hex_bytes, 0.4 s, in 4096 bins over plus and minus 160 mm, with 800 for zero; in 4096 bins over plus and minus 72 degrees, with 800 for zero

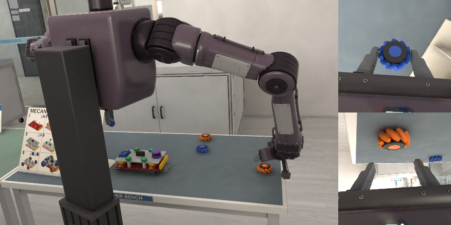R 331 618 1171, -15 57 81, -98 0 -18, 72. L -343 529 1526, -1 100 0, -8 0 -100, 58. Base. Camera 1482, -3 32 95, 100 9 0

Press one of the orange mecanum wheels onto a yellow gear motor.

8BF81E89D7FF80980144E7F17F180C8008008008F17FF7F9800
